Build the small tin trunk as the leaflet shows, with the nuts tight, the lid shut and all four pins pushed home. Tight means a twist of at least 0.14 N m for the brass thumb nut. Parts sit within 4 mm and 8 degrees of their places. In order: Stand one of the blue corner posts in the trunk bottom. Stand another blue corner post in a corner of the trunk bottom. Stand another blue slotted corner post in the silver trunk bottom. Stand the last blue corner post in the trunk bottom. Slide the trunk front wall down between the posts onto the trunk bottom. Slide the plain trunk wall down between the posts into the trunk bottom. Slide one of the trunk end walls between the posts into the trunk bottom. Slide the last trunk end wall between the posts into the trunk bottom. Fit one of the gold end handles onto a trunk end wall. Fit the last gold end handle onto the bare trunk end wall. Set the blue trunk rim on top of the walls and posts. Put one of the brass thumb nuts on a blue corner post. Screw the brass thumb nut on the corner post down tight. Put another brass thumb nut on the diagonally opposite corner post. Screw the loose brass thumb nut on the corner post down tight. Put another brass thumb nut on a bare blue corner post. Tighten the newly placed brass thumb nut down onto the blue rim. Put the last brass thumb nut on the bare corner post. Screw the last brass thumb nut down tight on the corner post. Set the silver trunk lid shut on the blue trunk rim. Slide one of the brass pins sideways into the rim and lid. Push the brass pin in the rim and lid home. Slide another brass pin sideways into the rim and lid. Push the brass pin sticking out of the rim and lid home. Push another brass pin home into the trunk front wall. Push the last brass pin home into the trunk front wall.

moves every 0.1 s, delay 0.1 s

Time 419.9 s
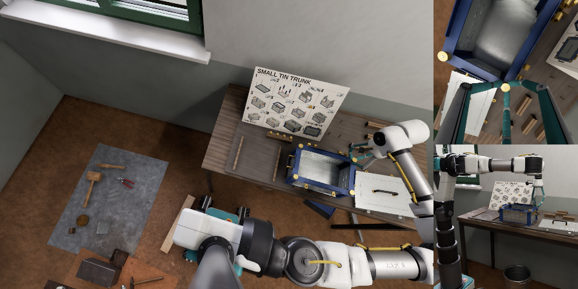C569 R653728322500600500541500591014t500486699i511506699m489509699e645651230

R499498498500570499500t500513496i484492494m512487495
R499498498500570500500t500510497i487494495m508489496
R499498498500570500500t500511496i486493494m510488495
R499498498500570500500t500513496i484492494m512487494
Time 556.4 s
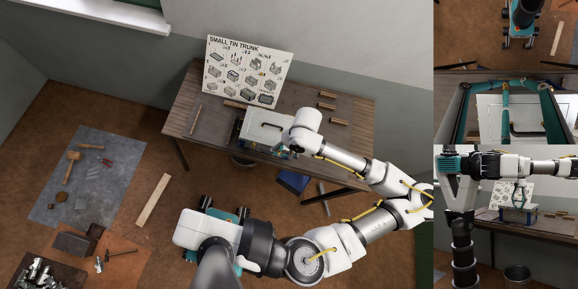C569 R569722329498600499431500572018t500484699i514508700m487507700e638654269

R505473496500502499500t500484500i514508500m477513500
R514469494500504499500t500483500i515509500m483510499
R526467491500508500500t500483500i515509500m489507500
R538466489500512500500m496503500
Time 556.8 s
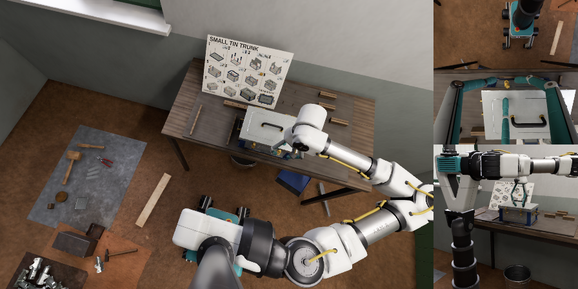C569 R571715327499600499432500574059t500466700i529517700m464520700e639650267

R545466487500516500500m499501500
R548467486500519500500i502501500
R548468487500520500500
R547469487499520500500
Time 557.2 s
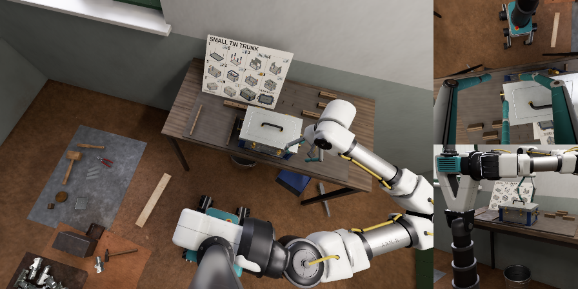C569 R586704324498600500446499584077t500455700i539522699m461523700e643646254

R542471488499516499500
R536475490499512499500
R527481492500508499500
R519486494500505499500
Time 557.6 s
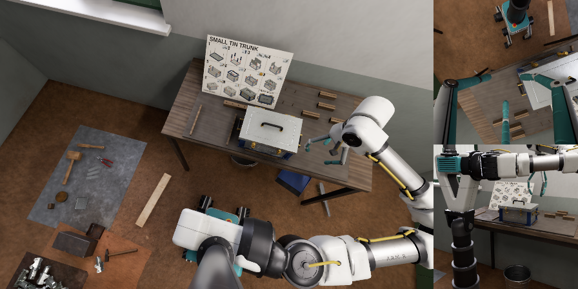C569 R601694320498600500465500594077t500455700i539523699m461523700e644645243

R510491496
hold
hold
R498499500500500500500
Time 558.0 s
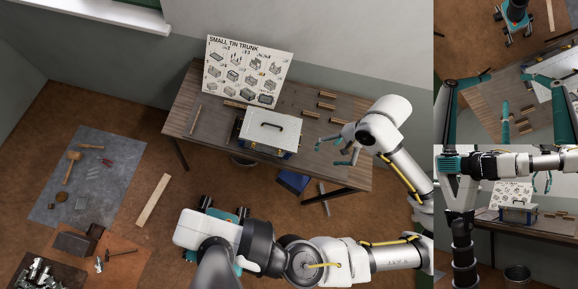C569 R607691319499600500469500595077t500455700i539523699m461523700e645644240

hold
hold
hold
hold
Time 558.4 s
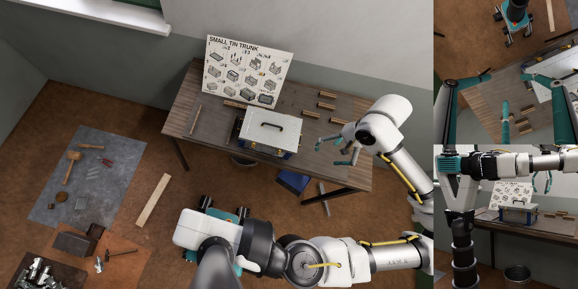C569 R607691319499600500469500595077t500455700i539523699m461523700e645644240

hold
hold
hold
hold
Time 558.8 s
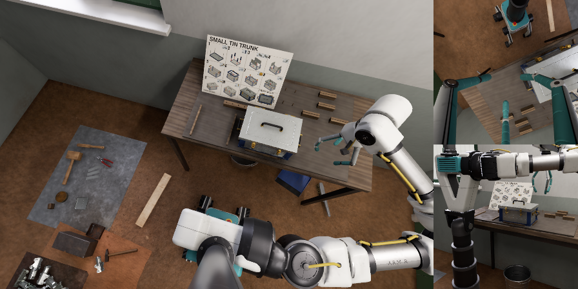C569 R607691319499600500469500595077t500455700i539523699m461523700e645644240

done
